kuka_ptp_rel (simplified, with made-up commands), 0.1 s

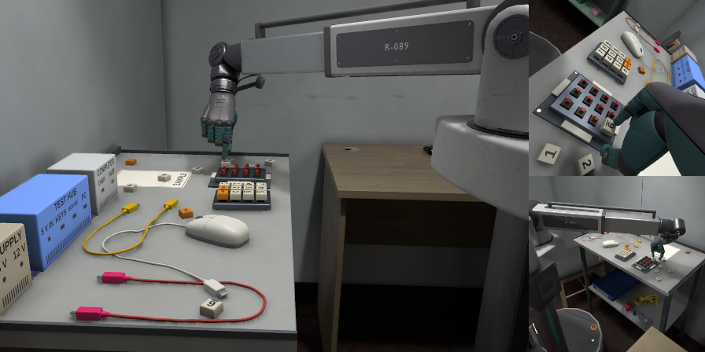R joints 65 84 239 24 -106 -130, 375 -554 62, -3 -7 -100, 38 92 -7, 15, tips 15 24 121, 15 71 123, 7 36 85, -8 31 77, -18 32 70. Torso joints 692. Base. Camera 622 562 350, -28 -91 -29, -96 29 2

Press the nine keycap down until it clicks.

PTP_REL {A1 0.04, A2 -0.17, A3 0.7, A4 -0.03, A5 0.14, A6 -0.11}
GRIP(15.1)
